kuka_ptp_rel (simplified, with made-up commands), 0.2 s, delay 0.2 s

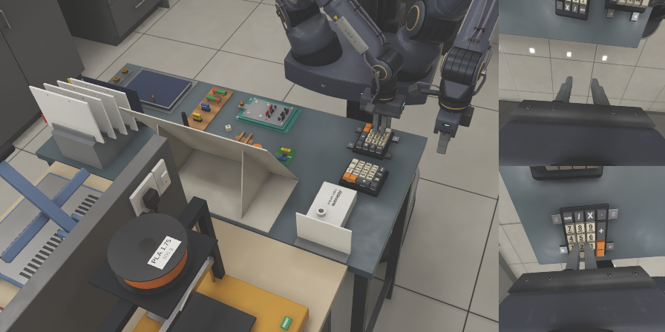R joints -42 57 12 97 -32 48 79, 329 139 49, 0 0 -100, -6 -100 0, 9. L joints 25 22 22 95 -31 67 -85, 460 319 172, 0 0 -100, -100 5 0, 36. Torso joints 542. Camera 1436 345 1106, -59 -35 -73, -40 91 -11

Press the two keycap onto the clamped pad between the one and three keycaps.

R: PTP_REL {A1 -0.02, A2 0.37, A3 -0.18, A4 0.05, A5 -0.15, A6 -0.43, A7 0.11}
R: GRIP(0.0)
